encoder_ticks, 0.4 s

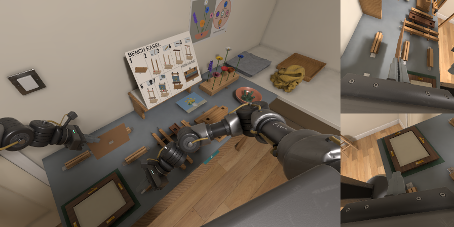R joints 55 31 -98 104 -29 -6 -134, 370 0 107, -10 74 -67, 99 13 0, 0. L joints 86 29 -124 79 -14 19 -100, 619 120 183, 14 -66 -74, -95 -31 10, 2. Torso joints 871. Base. Camera 124 -30 784, 63 -26 -73, -38 -93 0
2673,2397,930,3237,1718,1980,528,0,3024,2375,638,2945,1889,2269,914,2,871,0,0,2048

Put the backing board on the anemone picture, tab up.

2674,2396,930,3238,1718,1979,529,0,3032,2516,628,3164,1864,2205,906,0,870,0,0,2048
